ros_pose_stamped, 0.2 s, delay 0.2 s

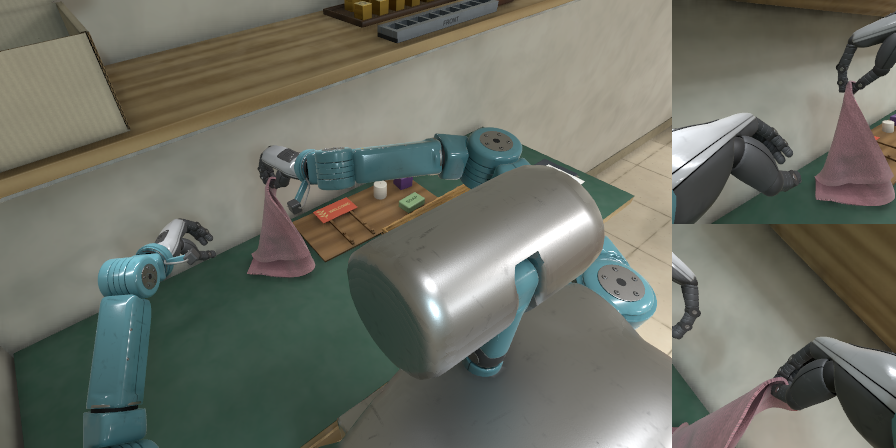R 678 -35 279, 53 6 -85, 82 23 52, 0, tips 17 43 123, 22 57 126, 5 54 124. L 654 141 206, 17 -59 -79, -94 15 -31, 22, tips 15 -28 124, 21 -65 125, 4 -65 125. Base. Camera -23 223 794, 65 -38 -66, -55 -84 -6
right_pose: {position: {x: 0.6779, y: -0.0348, z: 0.2795}, orientation: {x: 0.588, y: 0.760, z: 0.192, w: 0.198}}
right_gripper: {position: 0.0000}
right_thumb: {thumb_x: 0.0172, thumb_y: 0.0433, thumb_z: 0.1227}
right_index: {index_x: 0.0222, index_y: 0.0567, index_z: 0.1257}
right_middle: {middle_x: 0.0048, middle_y: 0.0544, middle_z: 0.1240}
left_pose: {position: {x: 0.6539, y: 0.1408, z: 0.2062}, orientation: {x: 0.577, y: -0.749, z: 0.301, w: 0.122}}
left_gripper: {position: 0.0219}
left_thumb: {thumb_x: 0.0149, thumb_y: -0.0284, thumb_z: 0.1243}
left_index: {index_x: 0.0212, index_y: -0.0651, index_z: 0.1253}
left_middle: {middle_x: 0.0041, middle_y: -0.0654, middle_z: 0.1252}
base: {forward: 0.0000, left: 0.0000, turn_left: 0.000}

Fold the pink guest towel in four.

right_pose: {position: {x: 0.6489, y: -0.0084, z: 0.2735}, orientation: {x: 0.580, y: 0.762, z: 0.193, w: 0.213}}
right_thumb: {thumb_x: 0.0173, thumb_y: 0.0574, thumb_z: 0.1166}
right_index: {index_x: 0.0205, index_y: 0.0433, index_z: 0.1204}
right_middle: {middle_x: 0.0041, middle_y: 0.0520, middle_z: 0.1225}
left_pose: {position: {x: 0.6184, y: 0.1689, z: 0.1738}, orientation: {x: 0.581, y: -0.730, z: 0.316, w: 0.172}}
left_gripper: {position: 0.0335}
left_thumb: {thumb_x: 0.0148, thumb_y: -0.0236, thumb_z: 0.1242}
left_index: {index_x: 0.0212, index_y: -0.0699, index_z: 0.1251}
left_middle: {middle_x: 0.0041, middle_y: -0.0702, middle_z: 0.1251}
base: {forward: 0.0000, left: -0.0001, turn_left: 0.000}
